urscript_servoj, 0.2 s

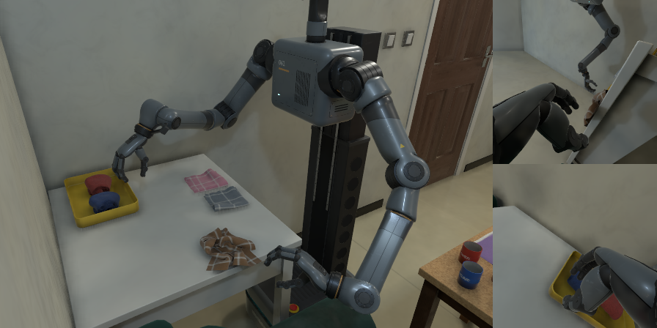R joints 26 21 -22 95 17 -74 31, 653 -150 907, 1 10 -99, 100 5 1, 42, tips 17 18 123, 26 76 125, 6 76 125, -15 76 121. L joints -8 46 -22 57 -13 82 23, 430 362 801, 65 -59 -47, -6 58 -81, 52, tips 17 -12 124, 27 -81 125, 6 -81 125, -16 -81 121. Torso joints 685. Base. Camera 861 925 1477, -46 -76 -46, -86 51 0
servoj([0.4623, 0.3612, -0.3911, 1.6494, 0.2959, -1.2843, 0.5395]) # right
rq_move(144) # right
set_thumb([0.017, 0.018, 0.123]) # right
set_index([0.026, 0.076, 0.125]) # right
set_middle([0.006, 0.076, 0.125]) # right
set_ring([-0.015, 0.076, 0.121]) # right
servoj([-0.1329, 0.8104, -0.3845, 0.9932, -0.2353, 1.4389, 0.4066]) # left
rq_move(117) # left
set_thumb([0.017, -0.012, 0.124]) # left
set_index([0.027, -0.081, 0.125]) # left
set_middle([0.006, -0.081, 0.125]) # left
set_ring([-0.016, -0.081, 0.121]) # left
set_torso([0.685])
set_base([0.000, 0.000, 0.0000])

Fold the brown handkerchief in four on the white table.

servoj([0.4609, 0.3617, -0.3906, 1.6518, 0.2962, -1.2852, 0.5394]) # right
set_thumb([0.016, 0.017, 0.123]) # right
set_middle([0.006, 0.075, 0.125]) # right
servoj([-0.0312, 0.7532, -0.4463, 0.8051, -0.2232, 1.5946, 0.3627]) # left
set_thumb([0.017, -0.013, 0.124]) # left
set_index([0.027, -0.081, 0.124]) # left
set_middle([0.006, -0.080, 0.124]) # left
set_base([0.000, 0.000, 0.0001])
